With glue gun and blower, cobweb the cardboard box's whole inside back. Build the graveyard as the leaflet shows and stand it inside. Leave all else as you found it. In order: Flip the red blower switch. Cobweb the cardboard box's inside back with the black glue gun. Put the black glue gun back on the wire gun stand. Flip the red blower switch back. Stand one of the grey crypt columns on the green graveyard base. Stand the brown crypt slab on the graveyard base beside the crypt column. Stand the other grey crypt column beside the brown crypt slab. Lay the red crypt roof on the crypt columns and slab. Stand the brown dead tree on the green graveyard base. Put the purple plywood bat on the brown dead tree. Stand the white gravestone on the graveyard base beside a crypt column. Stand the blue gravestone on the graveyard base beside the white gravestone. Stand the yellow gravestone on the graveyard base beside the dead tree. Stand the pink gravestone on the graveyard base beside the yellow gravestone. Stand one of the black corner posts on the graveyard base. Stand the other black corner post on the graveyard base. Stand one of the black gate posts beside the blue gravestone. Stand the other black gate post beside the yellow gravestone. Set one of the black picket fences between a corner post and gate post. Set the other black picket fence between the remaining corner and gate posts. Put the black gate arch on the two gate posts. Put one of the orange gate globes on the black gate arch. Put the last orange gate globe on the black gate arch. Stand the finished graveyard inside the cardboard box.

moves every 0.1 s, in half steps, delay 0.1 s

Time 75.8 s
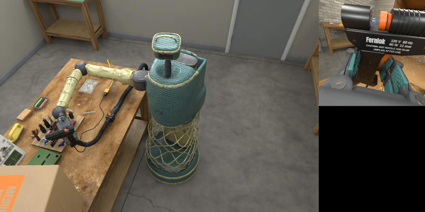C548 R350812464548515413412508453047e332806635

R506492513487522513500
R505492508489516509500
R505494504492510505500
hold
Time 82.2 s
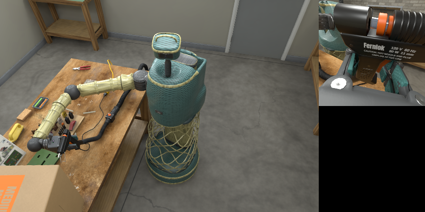C548 R357811457598511514512517402049e327809566

R503500493508498502500
R504500495508498502500
R504500495508500502500
R502502496508500502497
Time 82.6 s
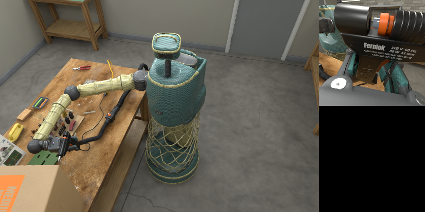C548 R357812456598510515513523403048e327809564

R501502494507500500500
R503502493507500500500
R503502493508500502500
R502502496508500502490
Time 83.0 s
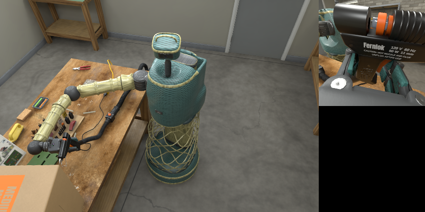C548 R357813454598509515512529405049e327809563

R502502496508498502500
R503502493508498502500
R503502493508500502500
R502502496507500500497
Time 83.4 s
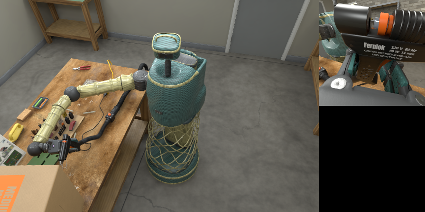C548 R357814453598509517512536408048e328808561

R502502496507500500500
R503504493508500502500
R503504493508500502500
R502502496507500503490
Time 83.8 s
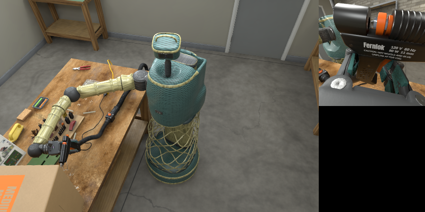C548 R357815452598508517512542410049e328808559

R502502496508500502500
R502502496507500500500
R504502495507498500500
R502502496508498502500
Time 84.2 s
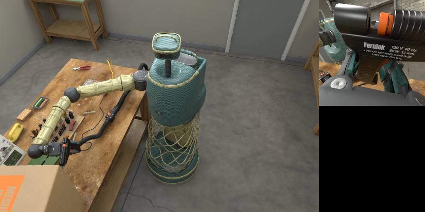C548 R357816451598508517511548413048e329808558

R502502496508500502500
R502502496506500501500
R502500499503500501500
hold
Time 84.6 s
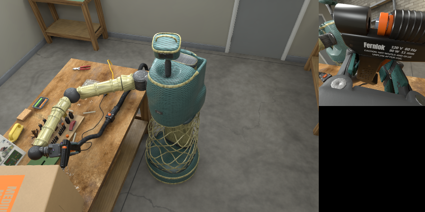C548 R357817450598508518511552416047e329808557

hold
hold
hold
R492496503500502504508
R483496506502506506500
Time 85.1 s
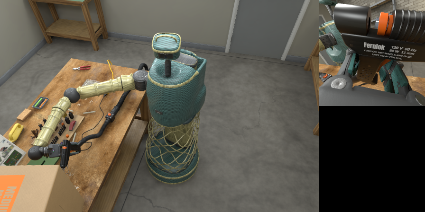C548 R357817450598508517511553416049e329807557

R484496505500510504505
R492498503499510503490
R493496500498514501500
R489494502496520500500e492504543
